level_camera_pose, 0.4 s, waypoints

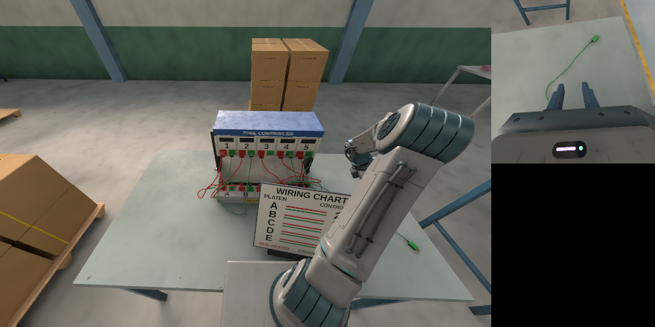R 535 578 439, 48 84 -23, -21 -15 -97, 34. Base. Camera 767, 0 70 71, 100 0 0
R634645360548584477479485403034 B500500500

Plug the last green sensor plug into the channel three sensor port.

R657657342539583459440489421034
